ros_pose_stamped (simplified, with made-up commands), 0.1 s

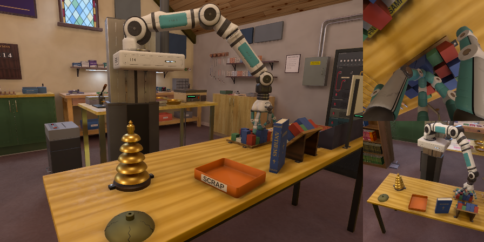R 352 566 807, 0 1 -100, -98 -21 0, 0, tips 0 -5 143, 95 -31 142, 6 4 143, -6 4 143, -98 -32 141. Camera 1189 -279 1055, -89 41 -19, 42 91 2
pose: {position: {x: 0.3520, y: 0.5664, z: 0.8070}, orientation: {x: -0.777, y: 0.630, z: 0.002, w: 0.003}}
gripper: {position: 0.0000}
thumb: {thumb_x: 0.0000, thumb_y: -0.0055, thumb_z: 0.1428}
index: {index_x: 0.0953, index_y: -0.0308, index_z: 0.1417}
middle: {middle_x: 0.0059, middle_y: 0.0043, middle_z: 0.1425}
ring: {ring_x: -0.0059, ring_y: 0.0043, ring_z: 0.1425}
little: {little_x: -0.0979, little_y: -0.0317, little_z: 0.1406}

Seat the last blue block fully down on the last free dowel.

pose: {position: {x: 0.3485, y: 0.5618, z: 0.7923}, orientation: {x: -0.777, y: 0.630, z: 0.002, w: -0.002}}
thumb: {thumb_x: 0.0000, thumb_y: 0.0031, thumb_z: 0.1372}
index: {index_x: 0.0900, index_y: -0.0293, index_z: 0.1449}
middle: {middle_x: 0.0000, middle_y: 0.0002, middle_z: 0.1396}
ring: {ring_x: 0.0002, ring_y: 0.0002, ring_z: 0.1396}
little: {little_x: -0.0922, little_y: -0.0298, little_z: 0.1435}
